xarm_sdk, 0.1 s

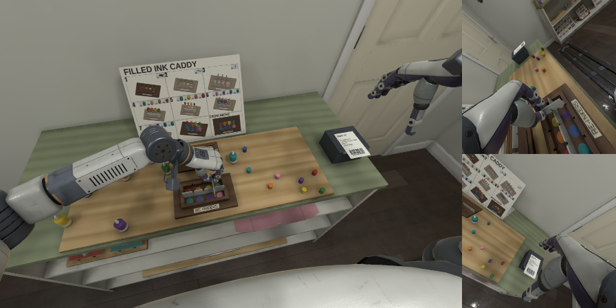R 386 -432 1146, 0 0 -100, 100 0 0, 96, tips 15 -12 123, 21 106 124, 4 106 125, -13 107 122, -28 104 102. L 460 -31 883, 4 -5 -100, -2 100 -5, 0, tips 16 -39 125, 25 -52 126, 7 -53 125, -10 -43 56, -22 -41 51. Base. Camera 122 -16 1447, 59 -13 -80, -22 -98 0
right.set_servo_cartesian([385.8, -432.2, 1145.8, 180.0, 0.0, 90.0])
right.set_gripper_position(850)
right.move_thumb(15.0, -12.0, 123.1)
right.move_index(21.1, 105.6, 124.2)
right.move_middle(4.0, 106.2, 125.3)
right.move_ring(-12.5, 106.7, 121.6)
right.move_little(-28.1, 104.4, 102.2)
left.set_servo_cartesian([460.3, -31.4, 883.1, -177.1, 2.0, -178.7])
left.set_gripper_position(0)
left.move_thumb(15.8, -38.5, 124.6)
left.move_index(24.5, -51.9, 125.8)
left.move_middle(6.5, -52.6, 124.9)
left.move_ring(-10.0, -42.7, 55.8)
left.move_little(-21.7, -41.5, 51.3)
base.move(0.0, 0.0, 0.0)

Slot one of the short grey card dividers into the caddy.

right.set_servo_cartesian([385.9, -432.1, 1145.7, 180.0, 0.0, 90.0])
left.set_servo_cartesian([460.3, -31.5, 873.4, -177.1, 2.1, -178.7])
left.move_thumb(18.1, -48.5, 121.6)
left.move_index(22.3, -46.7, 124.2)
left.move_middle(6.0, -47.8, 122.4)
left.move_ring(-10.2, -42.6, 55.7)
left.move_little(-21.3, -41.1, 51.7)
